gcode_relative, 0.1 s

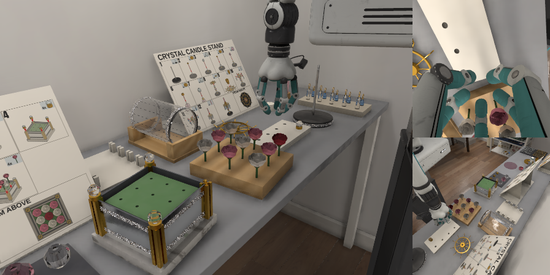R 283 -172 128, 0 1 -100, 1 100 1, 34, tips 0 -25 146, 24 -8 147, 15 20 147, -14 20 147, -23 -7 147. Base. Camera 109 699 431, 38 -83 -41, -91 -40 -3

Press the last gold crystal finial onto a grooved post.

G91 G1 X-12.9 Y-24.9 Z-3.1 A-0.1 B0.1 C0.1 S34.0
